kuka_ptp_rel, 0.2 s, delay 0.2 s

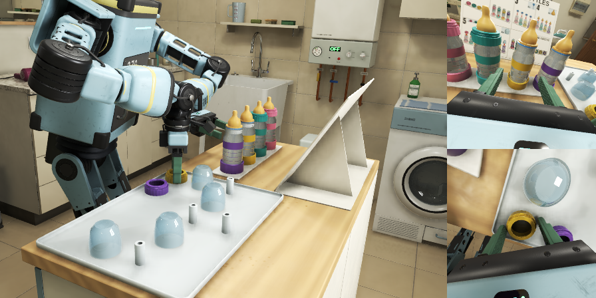R joints 77 75 -88 132 69 -78 45, 301 -324 24, -1 -1 -100, 26 -97 0, 67. L joints 80 4 -115 111 -21 -88 -75, 407 -113 89, 89 -42 -18, -43 -90 -1, 74. Torso joints 497. Base. Camera 509 -1300 416, -8 95 -31, 99 10 5

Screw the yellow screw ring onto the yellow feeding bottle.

R: PTP_REL {A1 0.44, A2 0.24, A3 0.41, A4 0.38, A5 0.68, A6 -0.56, A7 -0.04}
R: GRIP(47.2)
L: PTP_REL {A1 0.07, A2 -0.09, A3 0.15, A4 -0.63, A5 0.14, A6 0.58, A7 0.10}
